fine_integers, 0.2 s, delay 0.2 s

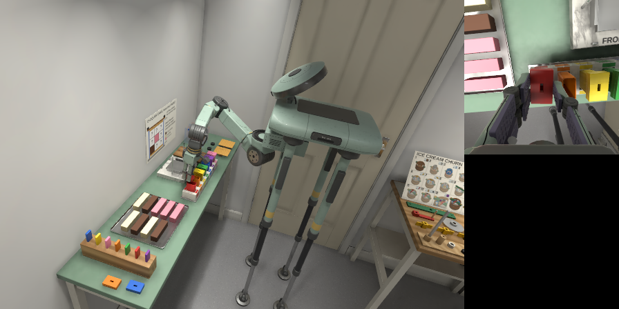R 535 203 137, 11 -1 -99, -11 -99 0, 33. Base. Camera 173 1206 947, 14 -84 -53, -96 -25 14
53517,20324,13703,31266,-1803,1724,3278,0,0,0

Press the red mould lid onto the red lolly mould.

52203,20329,12919,31367,-292,1721,77,-2,24,1
